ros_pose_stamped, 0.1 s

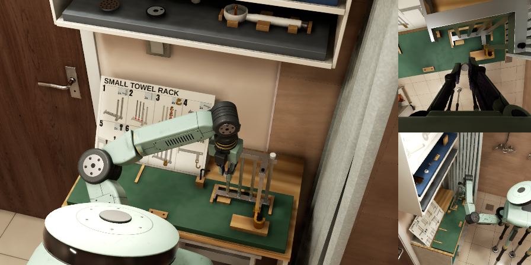R 639 -136 261, 16 -3 -99, -20 -98 0, 16. Base. Camera -354 -265 1375, 71 15 -69, 22 -97 1
pose: {position: {x: 0.6386, y: -0.1358, z: 0.2605}, orientation: {x: 0.991, y: -0.102, z: 0.081, w: 0.008}}
gripper: {position: 0.0158}
base: {forward: 0.0000, left: 0.0000, turn_left: 0.000}

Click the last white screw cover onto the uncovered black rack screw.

pose: {position: {x: 0.6341, y: -0.1888, z: 0.2915}, orientation: {x: 0.981, y: -0.172, z: 0.084, w: 0.013}}
gripper: {position: 0.0092}
base: {forward: -0.0001, left: 0.0000, turn_left: 0.000}
